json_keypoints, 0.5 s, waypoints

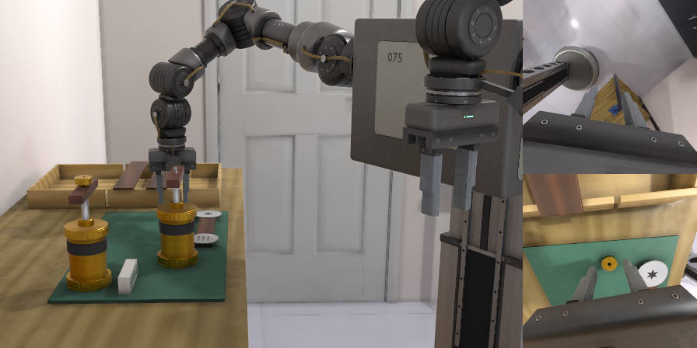R 281 -639 52, 0 0 -100, -92 40 0, 48. L 371 271 265, 0 0 -100, 100 -3 0, 43. Base. Camera 1001 803 483, -55 -81 -23, -83 56 0
{"right": {"points": [281.0, -638.2, 171.5, 311.7, -652.0, 51.5, 249.6, -625.2, 51.6]}, "left": {"points": [370.5, 270.4, 384.8, 402.5, 269.7, 264.9, 339.1, 271.7, 264.8]}, "base": [0.0, 0.0, 0.000]}

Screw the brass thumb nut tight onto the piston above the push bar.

{"right": {"points": [282.2, -637.5, 144.4, 312.9, -651.4, 24.3, 250.9, -624.6, 24.4]}, "left": {"points": [370.7, 269.9, 384.8, 402.5, 269.3, 264.9, 339.1, 271.3, 264.8]}}
